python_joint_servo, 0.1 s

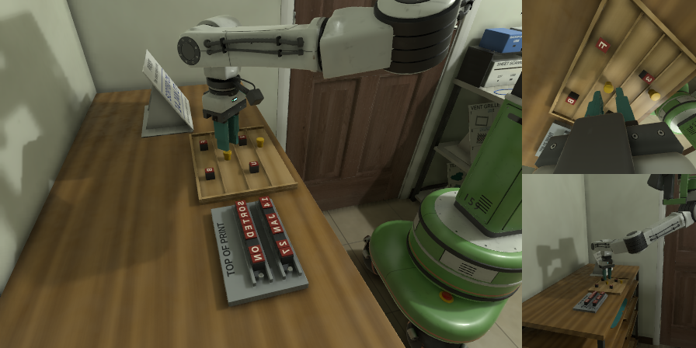R joints -49 68 94 84 -69 -83 4, 827 16 58, 0 0 -100, -66 -76 0, 26. Torso joints 533. Base. Camera 863 634 412, -15 -79 -59, -98 18 0
arm.servo_j([-0.854, 1.188, 1.649, 1.458, -1.199, -1.456, 0.074])
arm.gripper.move(0.026)
torso.move(0.533)
base.move(0.000, 0.000, 0.000)

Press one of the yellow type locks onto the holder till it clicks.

arm.servo_j([-0.853, 1.161, 1.662, 1.432, -1.176, -1.432, 0.089])
